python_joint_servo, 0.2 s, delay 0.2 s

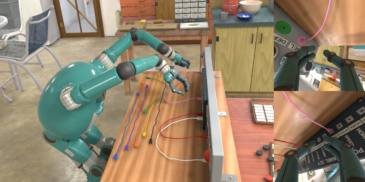R joints 150 27 -102 79 76 -82 36, 647 51 930, 69 -22 -69, 55 78 29, 20, tips 0 -19 145, 12 18 147, -12 18 147. L joints 149 91 -113 110 61 -79 25, 618 423 922, 55 48 -69, -80 53 -28, 20, tips 0 19 145, 12 -18 146, -12 -18 146. Torso joints 299. Base. Camera 800 -1381 1717, -25 84 -47, 97 24 -8
right.servo_j([2.625, 0.466, -1.772, 1.375, 1.326, -1.435, 0.634])
right.gripper.move(0.020)
right.move_thumb(0.000, -0.019, 0.145)
right.move_index(0.012, 0.018, 0.147)
right.move_middle(-0.012, 0.018, 0.147)
left.servo_j([2.601, 1.592, -1.971, 1.924, 1.070, -1.386, 0.440])
left.gripper.move(0.020)
left.move_thumb(0.000, 0.019, 0.145)
left.move_index(0.012, -0.018, 0.146)
left.move_middle(-0.012, -0.018, 0.146)
torso.move(0.299)
base.move(0.000, 0.000, 0.000)

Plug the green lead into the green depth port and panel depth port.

right.servo_j([2.653, 0.421, -1.763, 1.387, 1.400, -1.605, 0.818])
right.gripper.move(0.019)
left.servo_j([2.605, 1.516, -1.950, 1.956, 1.140, -1.656, 0.721])
